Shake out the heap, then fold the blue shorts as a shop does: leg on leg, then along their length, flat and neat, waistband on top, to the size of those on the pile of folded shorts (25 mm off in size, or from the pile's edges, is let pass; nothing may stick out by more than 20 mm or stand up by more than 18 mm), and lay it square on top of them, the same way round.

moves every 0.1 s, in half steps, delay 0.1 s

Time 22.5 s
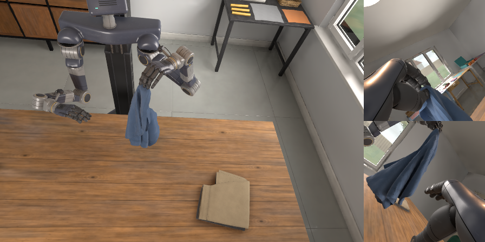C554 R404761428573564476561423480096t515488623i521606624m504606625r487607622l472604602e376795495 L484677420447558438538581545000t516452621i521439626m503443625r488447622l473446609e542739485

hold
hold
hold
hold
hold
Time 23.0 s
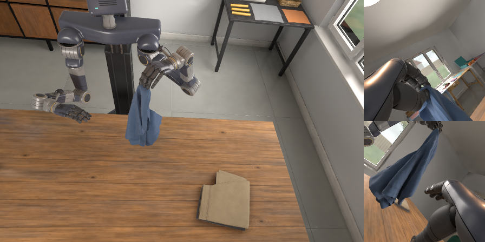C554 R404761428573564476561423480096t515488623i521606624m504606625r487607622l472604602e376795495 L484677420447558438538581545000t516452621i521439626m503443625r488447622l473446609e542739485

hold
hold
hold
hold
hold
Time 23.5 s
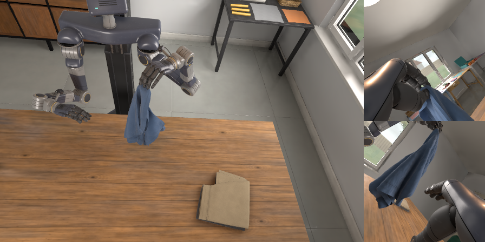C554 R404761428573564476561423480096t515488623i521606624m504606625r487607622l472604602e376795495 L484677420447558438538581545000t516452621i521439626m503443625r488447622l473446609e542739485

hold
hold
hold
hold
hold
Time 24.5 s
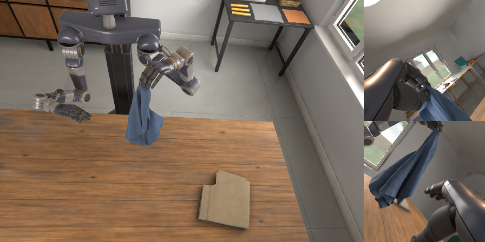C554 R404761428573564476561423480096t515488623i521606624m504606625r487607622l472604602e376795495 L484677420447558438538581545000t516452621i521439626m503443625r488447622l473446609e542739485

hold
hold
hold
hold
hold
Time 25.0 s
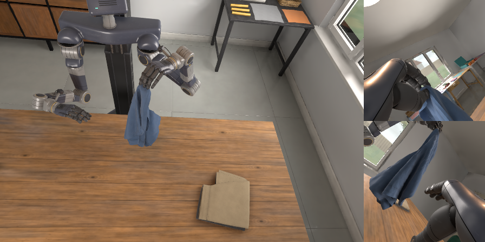C554 R404761428573564476561423480096t515488623i521606624m504606625r487607622l472604602e376795495 L484677420447558438538581545000t516452621i521439626m503443625r488447622l473446609e542739485

hold
hold
hold
hold
hold
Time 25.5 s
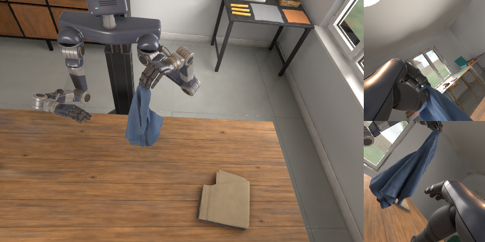C554 R404761428573564476561423480096t515488623i521606624m504606625r487607622l472604602e376795495 L484677420447558438538581545000t516452621i521439626m503443625r488447622l473446609e542739485

hold
hold
hold
hold
hold
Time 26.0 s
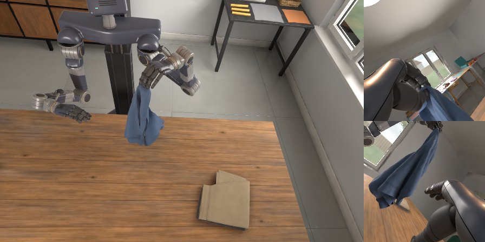C554 R404761428573564476561423480096t515488623i521606624m504606625r487607622l472604602e376795495 L484677420447558438538581545000t516452621i521439626m503443625r488447622l473446609e542739485

hold
hold
hold
hold
hold
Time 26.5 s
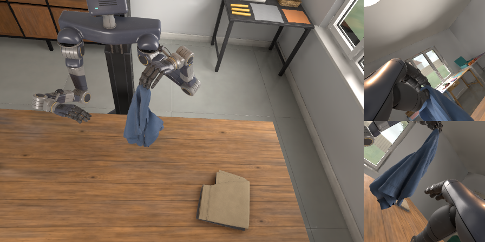C554 R404761428573564476561423480096t515488623i521606624m504606625r487607622l472604602e376795495 L484677420447558438538581545000t516452621i521439626m503443625r488447622l473446609e542739485

hold
hold
hold
hold
hold
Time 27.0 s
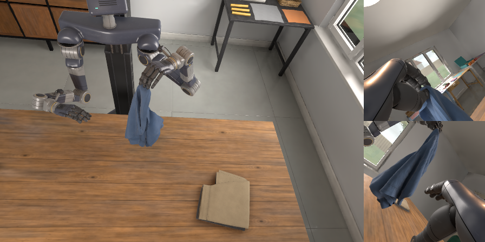C554 R404761428573564476561423480096t515488623i521606624m504606625r487607622l472604602e376795495 L484677420447558438538581545000t516452621i521439626m503443625r488447622l473446609e542739485

hold
hold
hold
hold
hold
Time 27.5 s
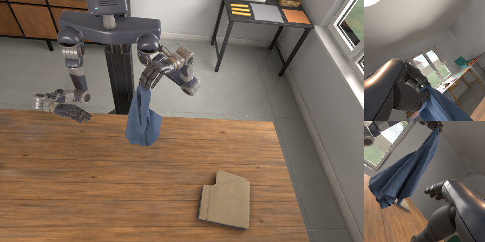C554 R404761428573564476561423480096t515488623i521606624m504606625r487607622l472604602e376795495 L484677420447558438538581545000t516452621i521439626m503443625r488447622l473446609e542739485

hold
hold
hold
hold
hold
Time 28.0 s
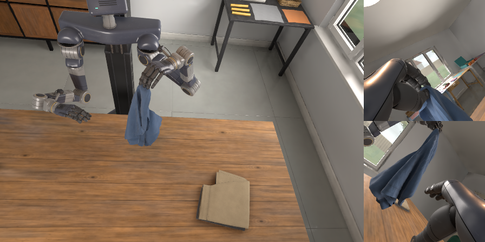C554 R404761428573564476561423480096t515488623i521606624m504606625r487607622l472604602e376795495 L484677420447558438538581545000t516452621i521439626m503443625r488447622l473446609e542739485

hold
hold
hold
hold
hold
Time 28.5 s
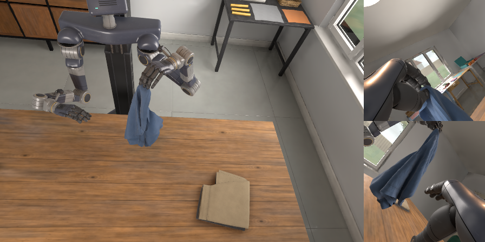C554 R404761428573564476561423480096t515488623i521606624m504606625r487607622l472604602e376795495 L484677420447558438538581545000t516452621i521439626m503443625r488447622l473446609e542739485

hold
hold
hold
hold
hold
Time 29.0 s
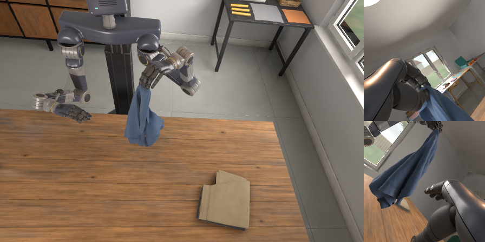C554 R404761428573564476561423480096t515488623i521606624m504606625r487607622l472604602e376795495 L484677420447558438538581545000t516452621i521439626m503443625r488447622l473446609e542739485

hold
hold
hold
hold
hold
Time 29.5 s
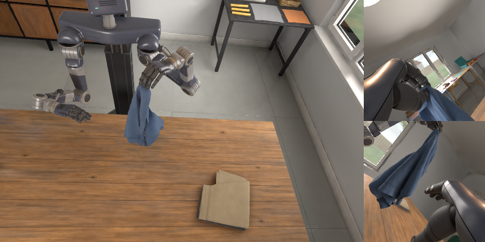C554 R404761428573564476561423480096t515488623i521606624m504606625r487607622l472604602e376795495 L484677420447558438538581545000t516452621i521439626m503443625r488447622l473446609e542739485

hold
hold
hold
hold
hold
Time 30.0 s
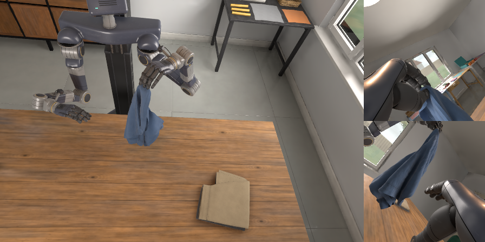C554 R404761428573564476561423480096t515488623i521606624m504606625r487607622l472604602e376795495 L484677420447558438538581545000t516452621i521439626m503443625r488447622l473446609e542739485

hold
hold
hold
hold
hold
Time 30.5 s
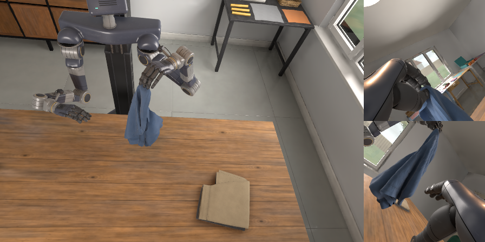C554 R404761428573564476561423480096t515488623i521606624m504606625r487607622l472604602e376795495 L484677420447558438538581545000t516452621i521439626m503443625r488447622l473446609e542739485

hold
hold
hold
hold
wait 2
R500498500505500499500t500502501i500498501m500498500r500498500l500498501 L498494503
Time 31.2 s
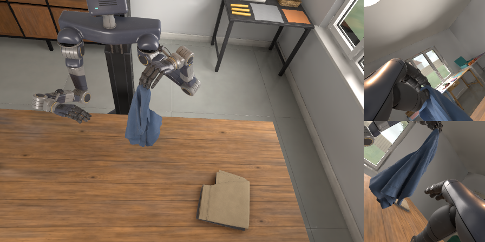C554 R404761428573564476561423480096t515488623i521606624m504606625r487607622l472604602e376795495 L484677420447558438538581545000t516452621i521439626m503443625r488447622l473446609e542739485

R503498499513498498500t500510501i500490501m500489500r500489500l500492504 L498490503497500501500
R504498500520496498500t500511501i500489501m500488500r500488500l500492504 L498484503496500502500
R505500499525496496500t500513500i500487500m500488500r500488500 L498480503496500502500
R507500495530496496500t500512500i500489500m500488500r500488500l501495503 L498478503496500502500
R512500495533494496500t500513500i500488500m500488500r500488500l501488503 L497476505496500502500
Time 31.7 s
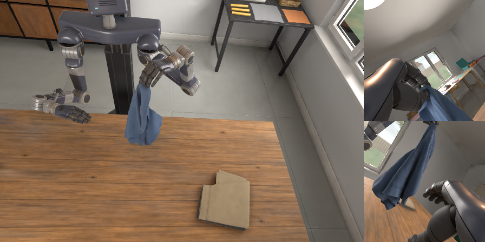C554 R405761428575565487560426471080t515499624i521594625m504595625r488595622l472597606e376794493 L484675420447557437537582543000t516452621i521439626m503443625r488447622l473446609e542738484

R512498495534494494500t500514500i500488500m500488500r500488500l501489503 L497474505496500502500
R511500497534494494500t500502500i500500499m500500499r500495500l500491501 L498474503495500504500
R514500496534494494500t500512499i500495499m500498499r500495500l499496499 L498474503495500504500
R515500495534494494500t500501500i500496500m500496500r500497500l499504498 L498474503496500502500
R514500496533494496500t500503500m500495500r500496500l499499499 L498472503496498502500r500501500
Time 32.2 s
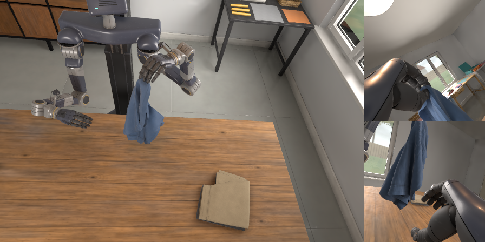C554 R409761427578562512559435451055t515513624i521583625m504584625r488581622l473582610e377792488 L484668420445553435534585540000t516452621i521439626m503443625r488447622l473446609e542736482

R515502497533494496500m500496501r500498500l500497500 L498472503495498504500
R516502496534496494500t500509499i500496500m500499500l500495500 L497472505495500504500e501486498
R516500496534496494500t502523495i500489498m500495499 L498472503496500502500
R518502497534494494500t500504500i500498500m500498500 L498472503496500502500
R519502495534494494500t500492501i500504500 L498470503495500504500
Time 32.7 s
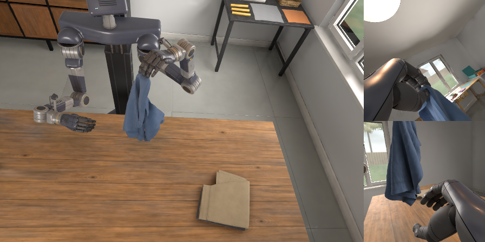C554 R414761426580550535559451436036t515524623i521573625m504578625r488578622l472579609e378791485 L484661420444549433532587537000t516452621i521439626m503443625r488448622l473446609e542731481

R521502496533494496500i500507501 L498470503495500504500
R521502496533494496500 L498468503496500502500
R523502497535494495500 L498468503496500502500
R524502495535496495500 L497468505495500504500
R525504496533496496500 L497468505495500504500
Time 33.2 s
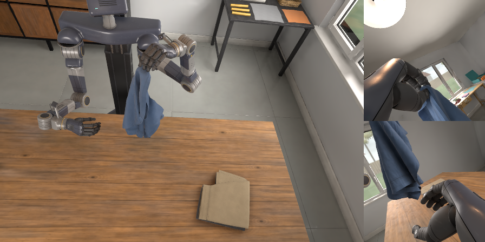C554 R420762425579531553561471427045t515517624i521577625m504577625r488578622l472579609e379789483 L484653420442545432529589534000t516452621i521439626m503443625r488448622l473446609e541727479

R525504496533494496500 L498470503496500502500
R525502496534494494500 L498470503496500502500
R525502496534494494500 L498472503495500504500
R524504498534496494500 L498472503495500504500e498484499
R526504499533496496500 L498472503496500502500
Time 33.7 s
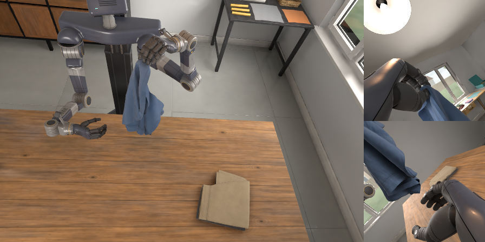C554 R427762424577508564564492424045t515517624i521577625m504577625r488578622l472579609e382789482 L484645420441540430526591531000t516452621i521439626m503443625r488448622l473446609e539722478

R526504499534494494500 L497472505496500502500
R527502497534494494500 L497472505496500502500
R527504497535494495500 L498472503496498502500
R527504497533494496500 L498472503496500502500
R529504498533494496500 L495474504496500502500
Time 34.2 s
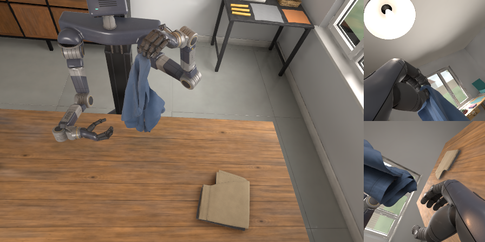C554 R435762422573482566569513428045t515517624i521577625m504577625r488578622l472579609e384789482 L484638420440537429524593528000t516452621i521439626m503443625r488448622l473446609e539717477

R529504498534496494500e516494505 L495474504498500503500
R531504499534496494500 L497474505496500502500
R530504501534494494500 L497478505496500502500e489496487
R528504500535494495500 L496482502496500502500e485498482
R529502498534494497500 L497482501498500503500e483498481
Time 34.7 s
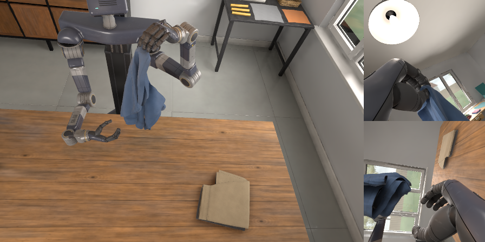C554 R444763421567458561574531440045t515517624i521577625m504577625r488578622l472579609e388789484 L484632420439533428522594525000t516452621i521439626m503443625r488448622l473446609e537714475

R528502500533494496500 L498484503498500503500e483500481
R528502500534494494500 L497486505e486498485
R530502501534494494500 L497488505e488496489
R530502501533496496500 L495488504497500501500e488494489
R529502503534496497500 L496488502e490498490
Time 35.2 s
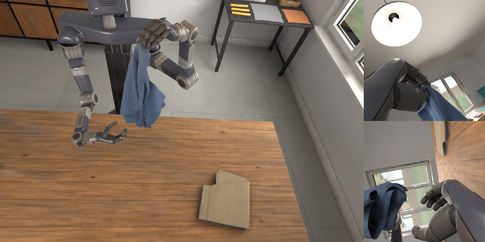C554 R452763420562437547578544456045t515517624i521577625m504577625r488578622l472579609e391789486 L484628420439531428520595524000t516452621i521439626m503443625r488448622l473446609e533713471

R529502503535494495500 L496490502e494496494
R528502500534494494500 L497490505e492496493
R528502500534494494500 L497492505e488498489
R529502503534494494500 L496492502499500502500
R529500503533494496500 L496492502
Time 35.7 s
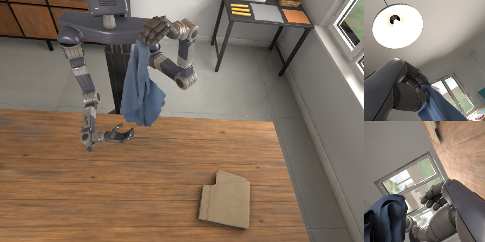C554 R460763419556422527583551477045t515517624i521577625m504577625r488578622l472579609e394790489 L484626420438530427520595523000t516452621i521439626m503443625r488448622l473446609e531712469

R524500502530494496500
R522498501528496495500
R518500501523498497500 L498496503
R511500502515498497500
R503498502 L496498502497500501500
